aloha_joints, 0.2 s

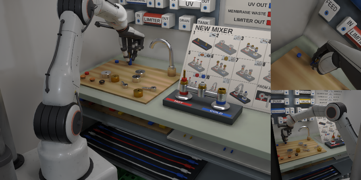R joints -34 30 80 -27 37 16, 694 417 50, 4 2 -100, 94 34 4, 9, tips 21 52 176, 34 84 178, 8 80 177, -14 57 84, -30 57 75. Torso joints 387. Base. Camera -274 -738 587, 59 68 -43, 74 -67 -4
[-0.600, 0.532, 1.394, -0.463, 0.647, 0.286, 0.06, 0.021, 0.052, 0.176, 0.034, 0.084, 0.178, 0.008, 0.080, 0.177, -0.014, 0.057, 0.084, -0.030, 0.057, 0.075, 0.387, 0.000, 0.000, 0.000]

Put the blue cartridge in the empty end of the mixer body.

[-0.599, 0.522, 1.386, -0.460, 0.668, 0.270, 0.00, 0.023, 0.070, 0.170, 0.032, 0.074, 0.175, 0.008, 0.073, 0.174, -0.014, 0.058, 0.081, -0.030, 0.058, 0.073, 0.387, 0.000, 0.000, 0.000]
